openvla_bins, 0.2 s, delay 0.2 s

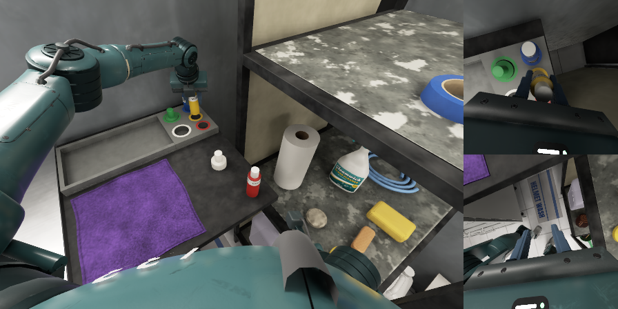R 87 242 459, -31 38 87, 86 -28 43, 42. L -136 -192 749, -3 37 93, 100 -5 6, 33. Base. Head 15 48. Camera 1422, 0 -67 -74

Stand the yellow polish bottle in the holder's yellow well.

128 128 128 128 128 128 97 128 134 133 128 128 128 67 128 128 128 128 128
